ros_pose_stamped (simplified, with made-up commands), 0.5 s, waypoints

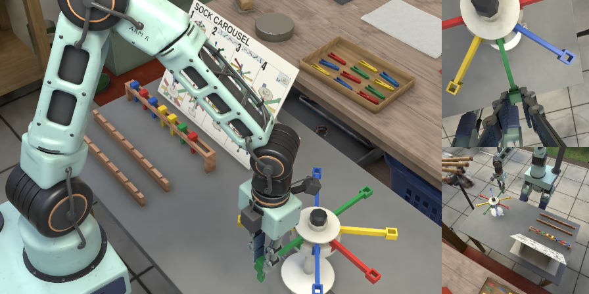R 327 -203 203, -1 0 -100, 7 -100 0, 20. Base. Camera -121 -688 1152, 41 57 -71, 82 -58 0
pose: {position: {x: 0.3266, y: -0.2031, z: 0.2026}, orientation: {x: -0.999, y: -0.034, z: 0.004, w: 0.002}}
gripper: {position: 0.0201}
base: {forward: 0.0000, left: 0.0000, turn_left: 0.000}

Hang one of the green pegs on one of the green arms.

pose: {position: {x: 0.3267, y: -0.2024, z: 0.2022}, orientation: {x: -0.999, y: -0.034, z: 0.004, w: 0.001}}
gripper: {position: 0.0363}
base: {forward: 0.0000, left: 0.0002, turn_left: 0.000}
